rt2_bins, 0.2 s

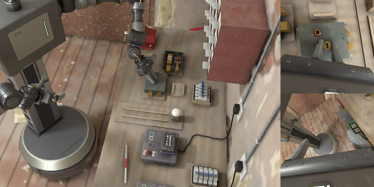R 350 -99 284, -30 69 -66, 94 32 -10, 110. L 533 427 58, 58 16 -80, 26 -96 0, 23. Base. Camera 1264 -528 1431, -41 47 -78, 74 67 1

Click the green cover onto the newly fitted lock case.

0 128 128 128 128 128 128 0 128 128 130 128 128 128 254 128 128 128
